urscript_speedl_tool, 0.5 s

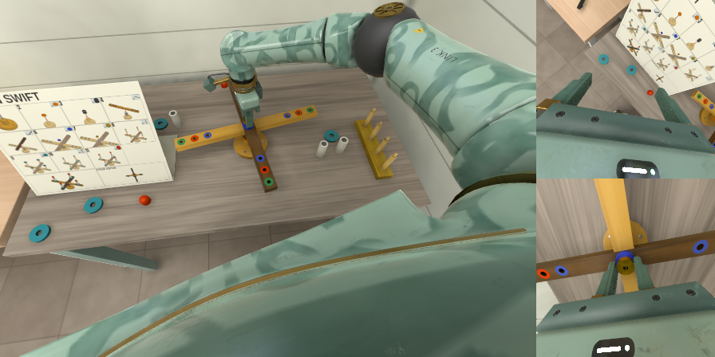R -62 503 468, 0 100 0, -34 0 94, 29. L -501 305 134, -35 86 36, 73 1 69, 110. Base. Camera 638, 0 89 46, 100 0 0

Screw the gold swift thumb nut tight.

speedl(in_tool([-0.001, 0.000, 0.000, 0.00, 0.00, 0.01]), a=5) # right
rq_move(165) # right
speedl(in_tool([0.000, 0.000, 0.000, 0.00, 0.00, 0.00]), a=5) # left
rq_move(0) # left
set_base([0.000, 0.000, 0.000])
